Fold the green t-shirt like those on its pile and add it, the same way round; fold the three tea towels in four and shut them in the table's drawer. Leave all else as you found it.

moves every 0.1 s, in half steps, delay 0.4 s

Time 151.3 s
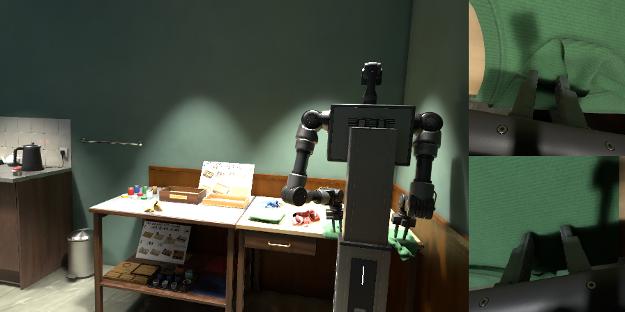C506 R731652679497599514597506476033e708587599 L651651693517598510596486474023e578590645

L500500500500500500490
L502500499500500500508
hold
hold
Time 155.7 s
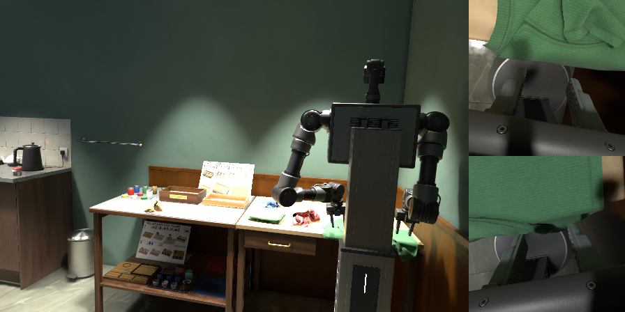C506 R726641661498598518597506476050e701586581 L647639675521596516595484472049e565589640

hold
hold
hold
hold
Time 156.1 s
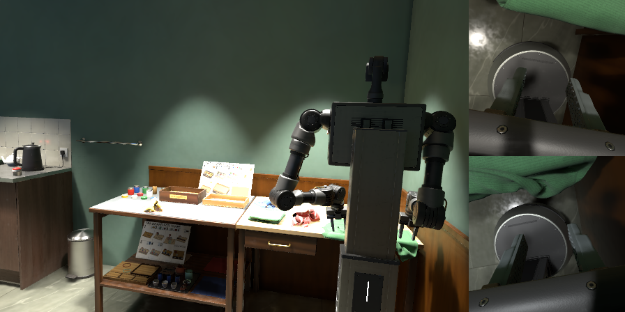C506 R723641646498598519597506476050e696586565 L643639661521596517595484472049e560589624

hold
hold
hold
hold
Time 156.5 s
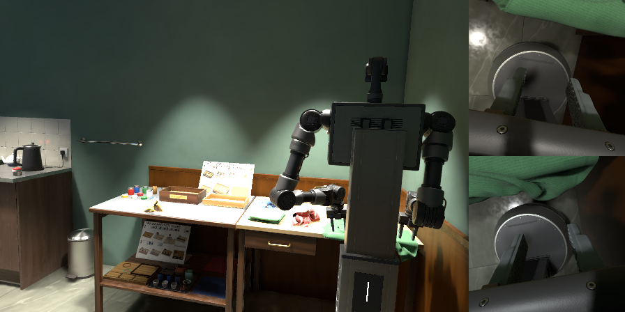C506 R723642648498598518597506476050e696586565 L643639662521597516595484472049e560589623

R502502499502502499500
R503506495506510498500
R508512492510522497500
R513518488516532498500e507484457
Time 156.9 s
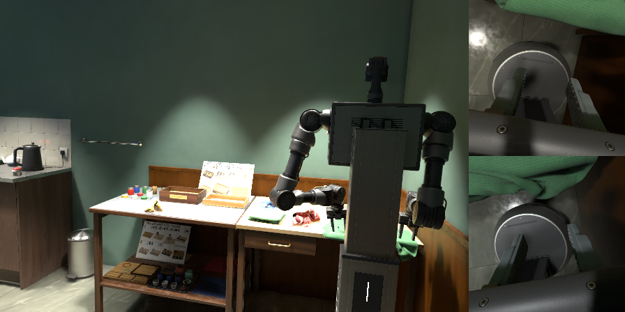C506 R723641647498598518597506476050e696586565 L643639662521596516595484472049e560589623

R517518485524542498500e506476443
R513516480531548500500e505468433
R510512477536550505500e506464428
R507506473537548509500e508460428
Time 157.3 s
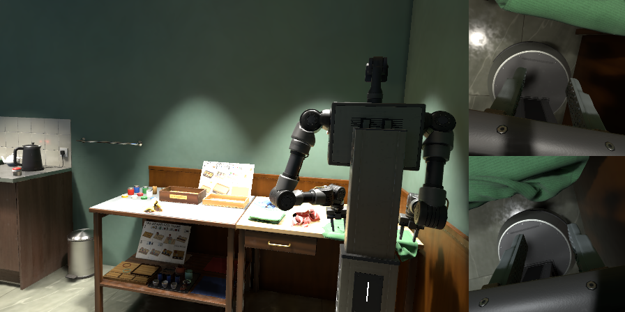C506 R724643647500598522595506469050e697585562 L643639662521596516595484472049e560589623

R503500472537546513500e509458432
R500494475535538514500e510460442
R498492478529530515500e508466452
R497492482521520511500e505474465
